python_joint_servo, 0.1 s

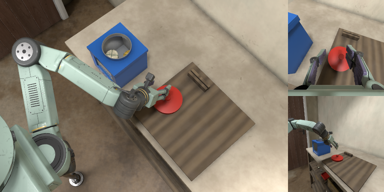R joints -70 108 77 142 114 82 -100, 681 9 943, 69 15 -71, 31 -94 10, 60. Torso joints 608. Base. Camera 377 -316 1972, 21 30 -93, 77 -63 -3
arm.servo_j([-1.216, 1.889, 1.349, 2.478, 1.991, 1.431, -1.745])
arm.gripper.move(0.060)
torso.move(0.608)
base.move(0.000, 0.000, 0.000)

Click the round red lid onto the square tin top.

arm.servo_j([-0.975, 1.886, 1.468, 2.437, 2.045, 1.638, -1.937])
arm.gripper.move(0.055)
